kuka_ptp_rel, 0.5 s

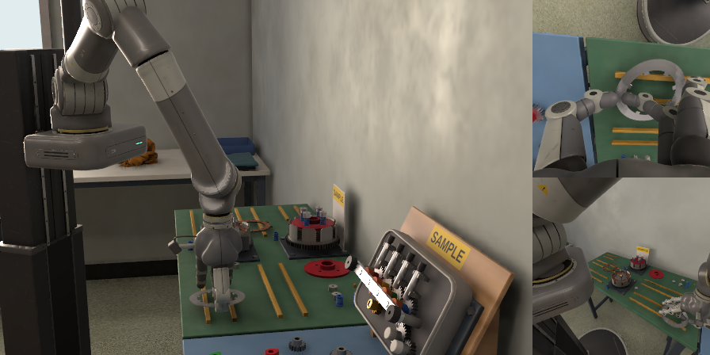R joints 45 56 23 107 -51 32 -118, 516 -208 38, -1 3 -100, -49 87 3, 4, tips 0 -17 157, 30 112 167, 0 10 161, -30 112 167. Torso joints 931. Base. Camera 1012 -1365 594, -31 93 -22, 95 32 -1

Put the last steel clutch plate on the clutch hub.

PTP_REL {A1 -4.64, A2 -9.37, A3 2.18, A4 11.60, A5 0.76, A6 -2.72, A7 6.80}
GRIP(0.0)
